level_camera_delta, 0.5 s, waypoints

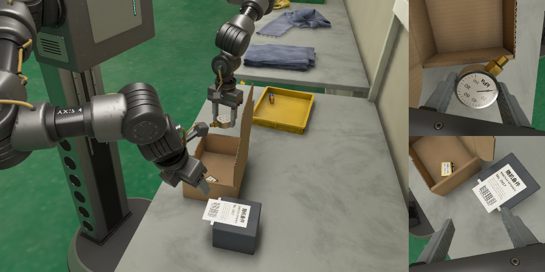R -29 551 608, 27 89 37, 80 1 -60, 69. L 68 621 1002, 0 100 1, -83 -1 55, 57. Base. Camera 750, 0 57 82, 100 0 0

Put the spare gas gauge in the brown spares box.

R500500500 L475516380499496500490 B500500500
